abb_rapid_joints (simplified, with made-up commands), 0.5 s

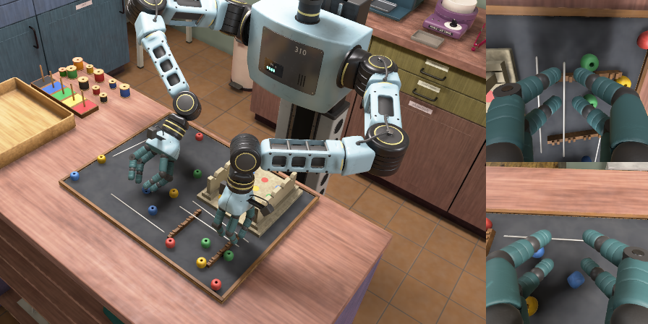R joints 111 29 -128 111 -144 57 15, 589 -98 74, 79 4 -62, 6 -100 0, 32, tips 19 -24 131, 19 24 131, -19 24 131, -19 -24 131. L joints 87 36 -89 88 -102 85 53, 558 164 55, 17 5 -98, 99 0 17, 12, tips 19 14 131, 19 -14 131, -19 -14 131, -19 14 131. Torso joints 685. Base. Camera 1174 576 949, -62 -41 -67, -61 79 8
T_ROB_R: MoveAbsJ [110.6,29.3,-127.7,111.0,-143.7,56.7,15.5], v10, fine, tool0;
T_ROB_R: g_MoveTo 31.8;
T_ROB_R: Set_thumb [18.7,-23.9,131.1];
T_ROB_R: Set_index [18.6,24.2,130.9];
T_ROB_R: Set_middle [-18.6,24.0,131.0];
T_ROB_R: Set_ring [-18.6,-23.9,131.1];
T_ROB_L: MoveAbsJ [86.8,36.0,-89.1,88.0,-102.3,85.2,52.6], v10, fine, tool0;
T_ROB_L: g_MoveTo 11.9;
T_ROB_L: Set_thumb [18.5,14.3,131.0];
T_ROB_L: Set_index [18.6,-13.8,131.1];
T_ROB_L: Set_middle [-18.6,-14.0,131.1];
T_ROB_L: Set_ring [-18.6,13.7,131.1];
Set_torso [685.0];
Set_base [0.0,0.0,0.0];

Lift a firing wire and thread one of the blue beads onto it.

T_ROB_R: MoveAbsJ [108.3,21.4,-126.4,100.4,-140.6,48.9,10.7], v150, fine, tool0;
T_ROB_R: Set_thumb [18.7,-24.1,131.2];
T_ROB_R: Set_index [18.6,24.6,131.1];
T_ROB_R: Set_middle [-18.6,24.1,131.2];
T_ROB_R: Set_ring [-18.6,-24.0,131.3];
T_ROB_L: MoveAbsJ [86.8,36.0,-89.1,88.0,-102.2,85.3,52.6], v10, fine, tool0;
T_ROB_L: g_MoveTo 12.3;
T_ROB_L: Set_index [18.6,-13.7,131.2];
T_ROB_L: Set_middle [-18.6,-13.5,130.8];
T_ROB_L: Set_ring [-18.6,14.0,131.2];
